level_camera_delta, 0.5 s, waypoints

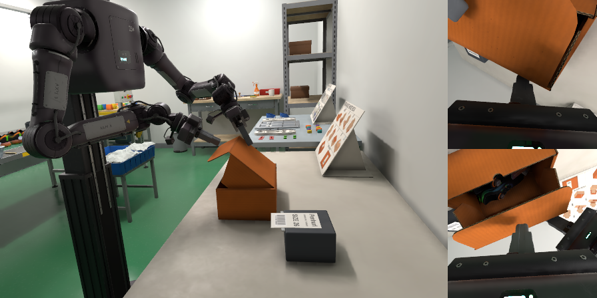R -39 206 968, 86 50 -1, 19 -31 93, 0. L 73 226 1020, 38 78 -50, 18 47 86, 0. Base. Camera 1224, -2 23 97, 100 7 0

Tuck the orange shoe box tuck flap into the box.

R502501499500500500501 L501500500500500500501 B500500500
